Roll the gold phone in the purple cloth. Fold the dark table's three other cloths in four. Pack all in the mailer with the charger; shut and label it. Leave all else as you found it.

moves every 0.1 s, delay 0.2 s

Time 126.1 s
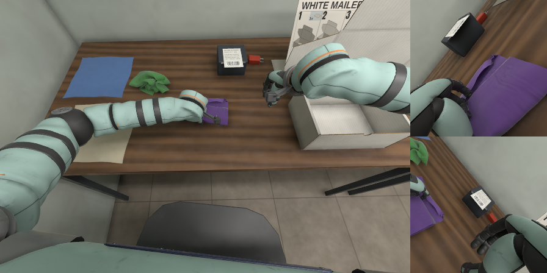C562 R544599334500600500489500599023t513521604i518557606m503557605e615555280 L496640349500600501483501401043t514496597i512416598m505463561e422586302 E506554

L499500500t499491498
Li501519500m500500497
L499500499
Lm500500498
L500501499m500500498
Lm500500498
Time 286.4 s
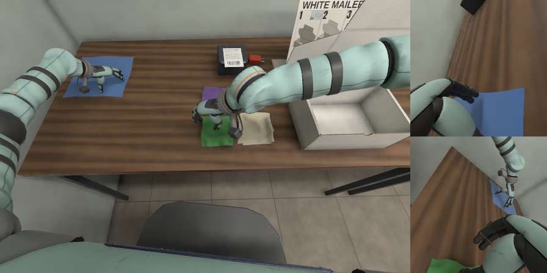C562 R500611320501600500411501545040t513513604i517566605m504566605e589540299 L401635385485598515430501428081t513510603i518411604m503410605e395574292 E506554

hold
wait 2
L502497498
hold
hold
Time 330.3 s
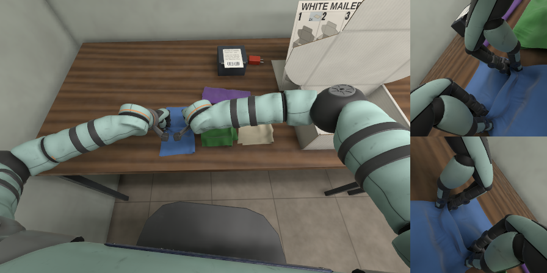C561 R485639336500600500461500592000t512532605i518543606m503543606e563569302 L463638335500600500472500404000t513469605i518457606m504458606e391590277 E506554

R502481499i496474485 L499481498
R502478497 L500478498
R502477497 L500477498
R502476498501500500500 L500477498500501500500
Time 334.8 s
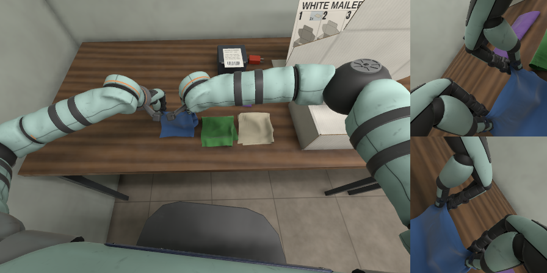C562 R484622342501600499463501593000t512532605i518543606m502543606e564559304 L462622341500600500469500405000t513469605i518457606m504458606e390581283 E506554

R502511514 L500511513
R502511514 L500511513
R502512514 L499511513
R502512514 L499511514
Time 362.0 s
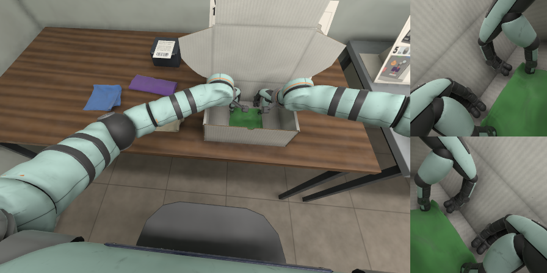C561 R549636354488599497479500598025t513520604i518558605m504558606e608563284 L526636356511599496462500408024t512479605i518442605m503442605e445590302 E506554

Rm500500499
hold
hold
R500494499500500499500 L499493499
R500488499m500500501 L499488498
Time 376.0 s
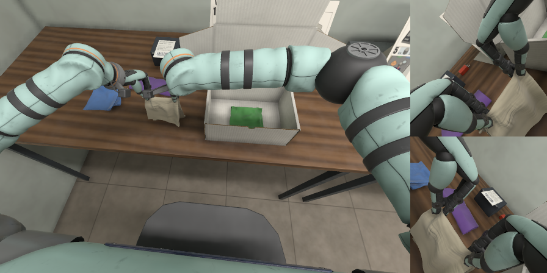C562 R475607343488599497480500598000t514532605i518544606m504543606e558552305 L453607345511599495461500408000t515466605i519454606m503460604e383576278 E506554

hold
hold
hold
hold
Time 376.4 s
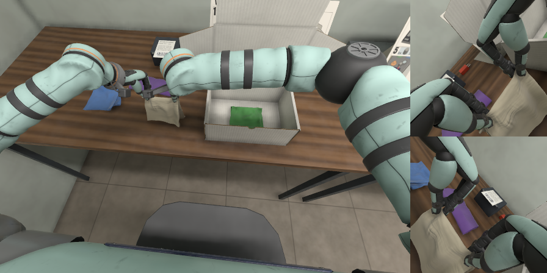C562 R475607343488599497480500598000t514532605i518544606m504543606e558552305 L453607345511599495462500408000t515466605i519454606m503460604e383576278 E506554

hold
hold
R502496499 L500495499
R502491499 L500491499
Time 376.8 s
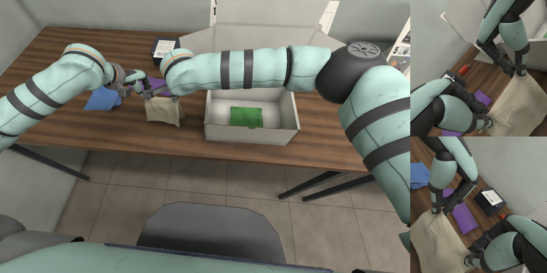C562 R475607343488599497480500598000t514532605i518544606m504543606e558552305 L453607345511599495462500408000t515466605i519454606m503460604e383576278 E506554

R502484499 L501484500
R503478499 L502478500
R505474499 L504473499
R507472499e507481500 L505471499
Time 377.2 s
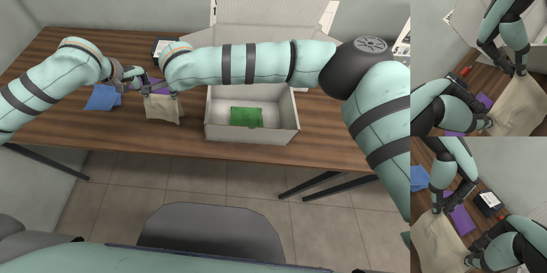C562 R475601343488599497480500598000t514532605i518544606m504543606e559548306 L453601345511599495462500408000t515466605i519454606m503460604e383572280 E506554

R509472499500499500500 L507471499
R510474498 L509474499e506490512
R512478499 L510478499e508493513
R513481499 L512480500500499500500
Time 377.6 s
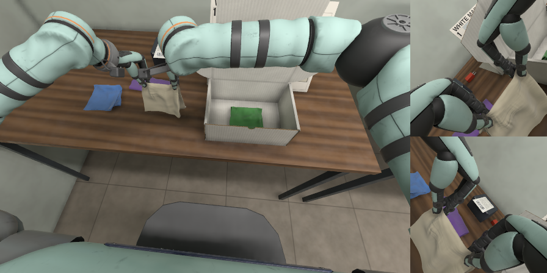C561 R478590343488599497479500598000t514532605i518544606m504543606e562541306 L456590345511599495462500408000t515466605i519454606m503460604e384566284 E506554

R517483499 L516482499
R522484498 L520484498
R526486497 L525485497
R529487497 L528486497
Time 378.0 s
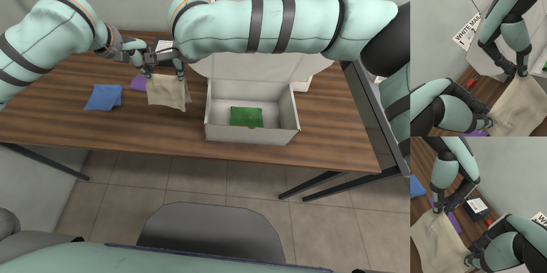C562 R485583342488599497479500598000t514532605i518544606m504543606e569536305 L463583345511599495463500407000t515466605i519454606m503460604e388563290 E506554

R531490497 L529489497
R531492497500500500500 L530492497
R530495497 L529495497
R529498497 L528497497
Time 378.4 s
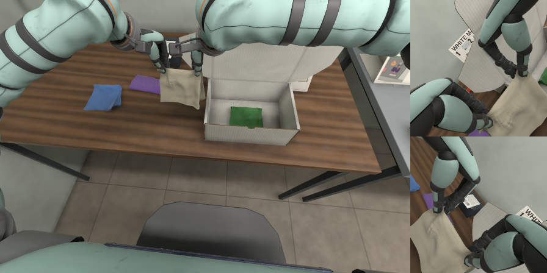C561 R497579342488599498479500598000t514532605i518544606m504543606e581534302 L475579344511599495463500407000t515466605i519454606m503460604e396560299 E506554

R529499497 L528498497e525504515
R530499497 L529498497
R530499497 L529499497
R530499497 L529499497
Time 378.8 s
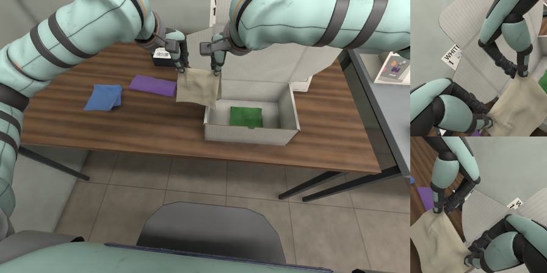C561 R509579341488599498479500598000t514532605i518544606m504543606e592534298 L487579343511599495462500407000t515466605i519454606m503460604e406561305 E506554

R531499497 L529498497
R530499497 L529498497
R529500497 L528499496
R528499497 L527499496
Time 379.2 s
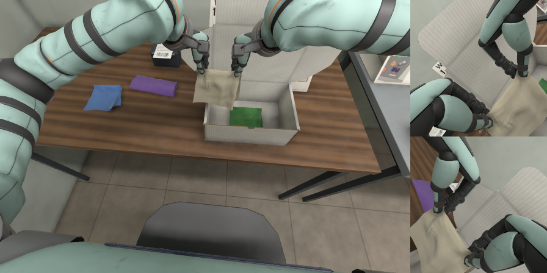C561 R522579340488599498479500598000t514532605i518544606m504543606e603535291 L500579342511599495462500407000t515466605i519454606m503460604e417559311 E506554

R527499497 L525499496
R525500496 L524500496
R523502496 L522501497
R521504497 L520504497e521506502
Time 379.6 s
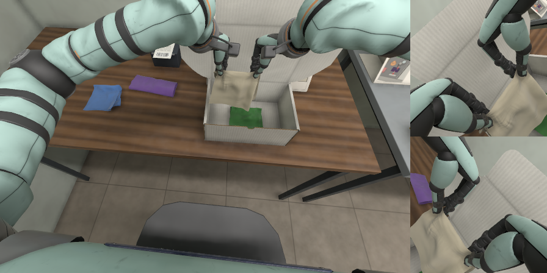C561 R533579339488599498479500598000t514532605i518544606m504543606e611535284 L511579341511599495463500407000t515466605i519454606m503460604e427558314 E506554

R520511497 L519510496e519511501
R518517496 L517516495
R515519496 L514519496
R512517496 L511517497
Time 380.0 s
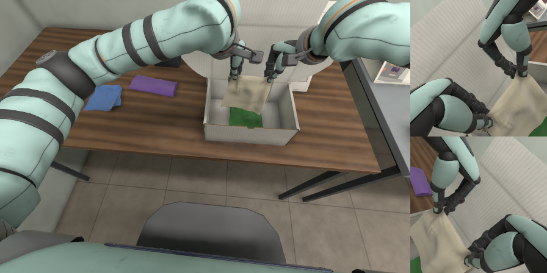C562 R542584337488599498479500598000t514532605i518544606m504543606e617538278 L520584340511599495463500407000t515466605i519454606m503460604e435561315 E506554

R508513497 L507512497
R504507498 L503507497
R502503499 L500503498
L499500499
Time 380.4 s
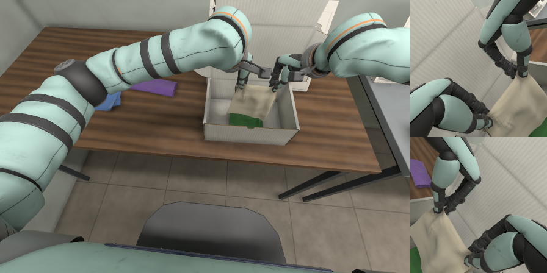C562 R546590336488599497479500598000t514532605i518544606m504543606e619541275 L524590339511599495463500407000t515466605i519454606m503460604e438565314 E506554

hold
hold
hold
hold
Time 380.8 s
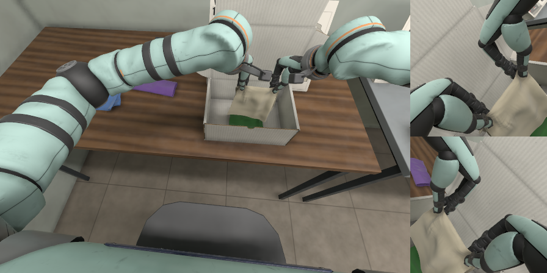C562 R546591336488599497479500598000t514532605i518544606m504543606e620541275 L524590339511599495463500407000t515466605i519454606m503460604e438565314 E506554

hold
hold
hold
hold
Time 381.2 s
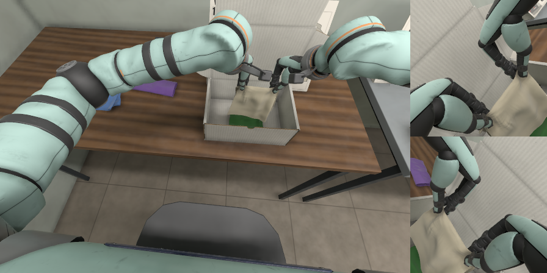C562 R546591336488599497479500598000t514532605i518544606m504543606e620541275 L524590339511599495463500407000t515466605i519454606m503460604e438565314 E506554

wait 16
R500500499 L499500498
R500502498 L499502497
R499505496 L499505496
R499508495 L498508495500501500500
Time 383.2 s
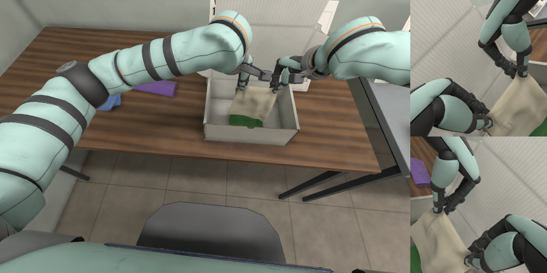C562 R546591336488599497479500598000t514532605i518544606m504543606e620541275 L524591339511599495463500407000t515466605i519454606m503460604e438566314 E506554

R499510494 L498511493
R499512493 L499513491
R500513492 L499513491
R499513491 L499513491
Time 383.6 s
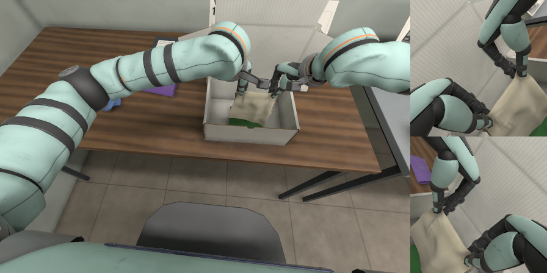C562 R546595334488599497479500598000t514532605i518544606m504543606e620544274 L524595336511599495462500408000t515466605i519455606m503460604e437569313 E506554

R499513490 L498513489
R499512489 L498512488
R498512488 L498512488
R498512488 L497512488
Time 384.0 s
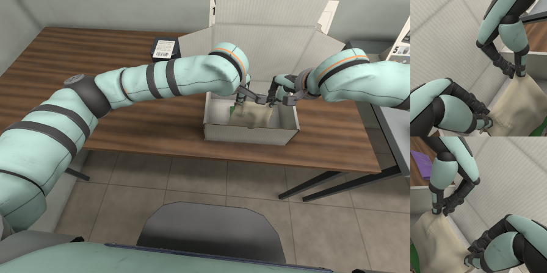C562 R546602331488599497479500598000t514532605i518544606m504543606e621547273 L524602332511599495462500408000t515466605i519454606m503460604e437573311 E506554

R498513492 L498512492
R499513497 L499513497
R500513502 L499513502
R500513506 L499512506
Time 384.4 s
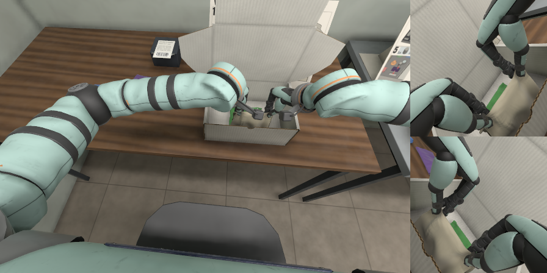C561 R546609327488599497479500598000t514532605i518544606m504543606e622551272 L524609329511599495462500408000t514466605i519455606m503460604e436577309 E506554

R500512508 L500512508
R500511509 L500511509
R501510511 L500510511
R501509512e495503506 L500510512
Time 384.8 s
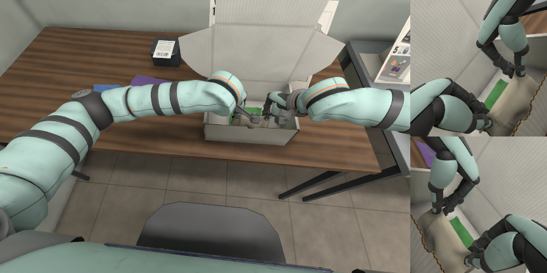C561 R546614330488599497479500598000t514532605i518544606m504543606e620555273 L524614332511599495462500408000t514466605i519455606m503460604e436580308 E506554

R500509512 L500509512
R501509512501501499500 L500509512
R501509512 L500509512
R501509512500500500500 L500509512
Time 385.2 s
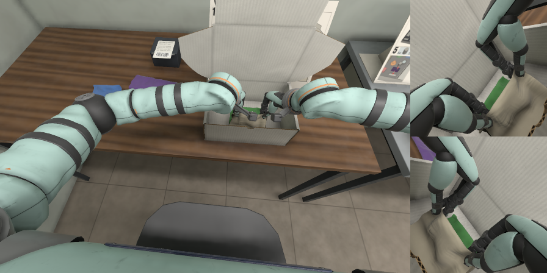C561 R546619336488599497479500598000t514532605i518544606m504543606e618558276 L525619337511599495462500408000t514466605i519455606m503460604e437581307 E506554

R500509511 L500509512
R501509511 L500509512
R501509512 L500509512
R500509512 L500510512
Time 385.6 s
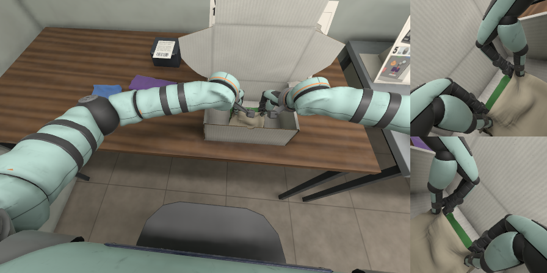C561 R547624341488599497479500598000t514532605i518544606m504543606e615561278 L525624343511599495462500408000t514466605i519455606m503460604e438582307 E506554

R500508511 L500510512
R501508511 L500509511
R501509511 L500508511
R500509511 L500508511
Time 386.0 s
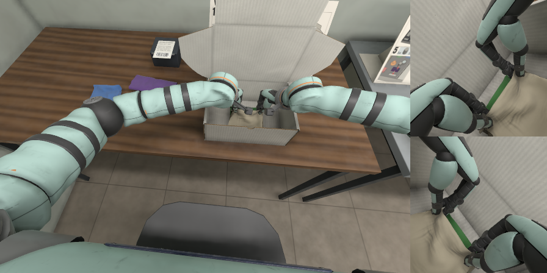C561 R547629347488599497479500598000t514532605i518544606m504543606e613564280 L526629348511599495462500408000t514466605i519455606m503460604e441583307 E506554

R500507510 L500508510
R500506508 L500506509
R500503505 L500503506
R500501502 L499501502
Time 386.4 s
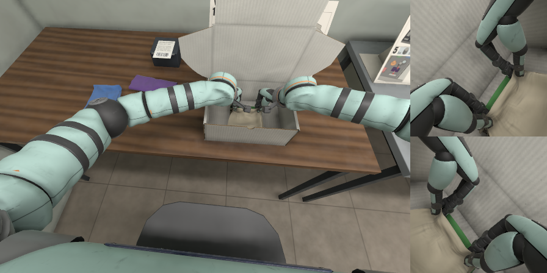C561 R548633352488599497479500598000t514532605i518544606m504543606e610566282 L526633353511599495462500408000t514466605i519455606m503460604e443583306 E506554

L499500500
hold
hold
hold
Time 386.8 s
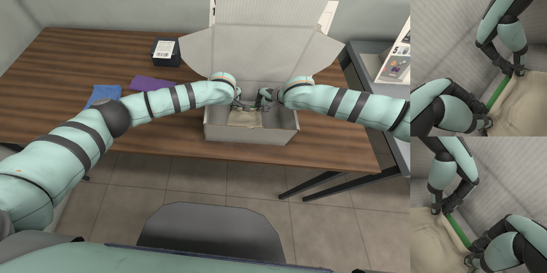C561 R548634353488599497479500598000t514532605i518544606m504543606e609567283 L526634355511599495462500408000t514466605i519455606m503460604e444584306 E506554

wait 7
R499499500502500500500t504534481i498477488m500488493 L499498500502501499500t503466481i497523488m501508495
R500498500504500501500t501518492i499491495m500498497 L499498500503501498500t500483491i498510494m500498498
R500498500504500501500t499497498i500508500m499509499 L498498500504500498500t499504498i499493499m500488500
R499498500504500500500t499490499i500511499m499512499 L498497501504499499500t499513499i500489499m500486501
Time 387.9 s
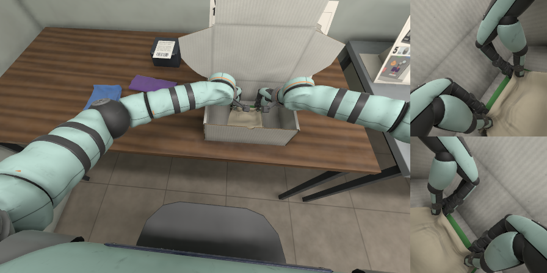C561 R548634353488599500480497598000t514532605i518545606m505544606e610567282 L526634355512599497461502408000t514465605i518454606m502460604e443584306 E506554

R499498500505500501500t499487500i500512499m499513500 L499497501504500499500t498516500i500489499m501484502
R499498500505500501500m499508500 L500498500504500498500t499513501
R499498500504500501500t500495500i500504500m499503500 L499498500504500498500t500505500i500498500m501496500
R499498500504500501500t500499500i500500501 L499498500504500498500
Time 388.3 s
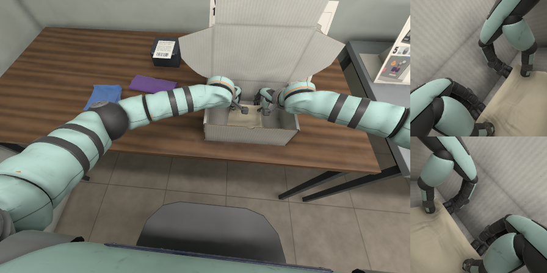C561 R548634354486599507480490597022t513522604i518557605m504557605e611570280 L526634356514599503462509408022t512478604i518443605m503443605e442585305 E506554

R500498500504500500500t500501500i500499500m500499500 L499498500504500498500t500499500m500501500
R499498500504500500500 L499498500504500498500
R499498500
hold
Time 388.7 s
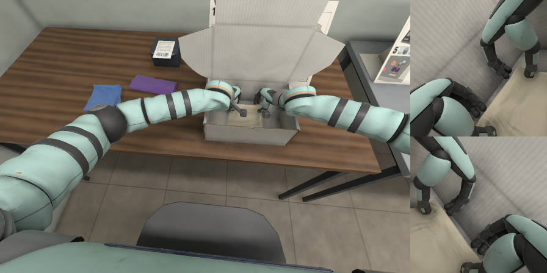C561 R548634355486598513480485597023t513522604i518557605m503557605e611572278 L526634357517598509462515409023t513479604i518443605m504443605e440587304 E506554

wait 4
R498498499 L498499499
hold
R498499499
hold
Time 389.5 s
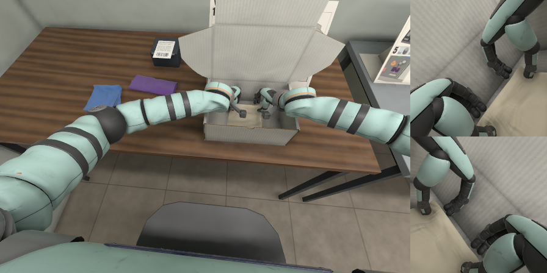C561 R548634355486598513480484597022t513522604i518557605m503557605e611572278 L526634357517598510462516409022t513478604i518443605m504443605e440587304 E506554

hold
R500493499 L500493499
R500486499 L500487499
R500478498500500501500 L500478498500500501500
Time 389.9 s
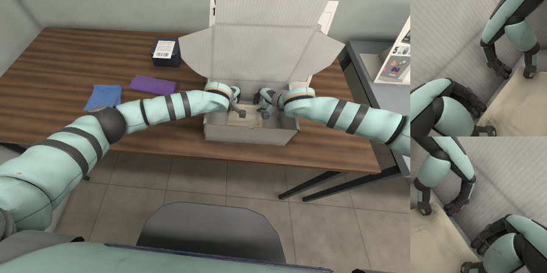C561 R548634355486598513480484597022t513522604i518557605m503557605e611572278 L526634357517598510462516409022t513478604i518443605m504443605e440587304 E506554

R500471496e506479502 L500470497e499486508
R499467494498499500500e506474504 L499468495498500501500e498483509
R498467491495499499500 L498467492496500502500
R497467487495500499500 L498468488495500502500
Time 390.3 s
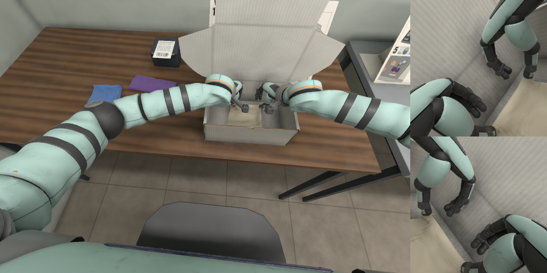C561 R548624354485598513480484597022t513522604i518557605m503557605e614564279 L526624356516598509462515409022t513478604i518443605m504443605e439582307 E506554

R496468483495500499500 L497468484495500502500
R495470480495500499500 L496470480496500502500
R494473479495500499500 L496472478496500502500
R494480483496500499500 L496479482
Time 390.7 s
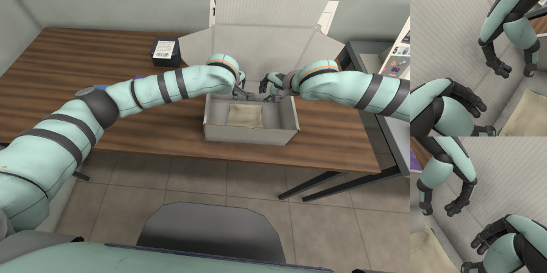C561 R547610348486599505479492597022t513522604i518557605m503557605e617553278 L525610350514599503462508408022t513478604i518443605m504443605e438576310 E506554

R496487489 L497487488498500501500
R498493494 L498494494
hold
hold
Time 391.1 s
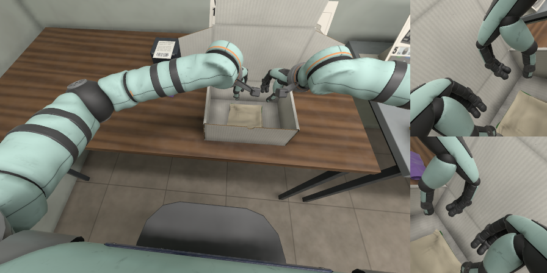C561 R546603342487599501479496598022t513522604i518557605m503557605e618549278 L524603344512599499462504408022t513478604i518443605m504443605e437574311 E506554

R493499500t500497500i500503500m500503500 L494499499t500503500i500497500m500497500
R485498500499500500500t500493500i500507500m500507500 L486498499t500507500i500493500m500493500
R475498501 L475498501499500500500
R465498501 L466499502
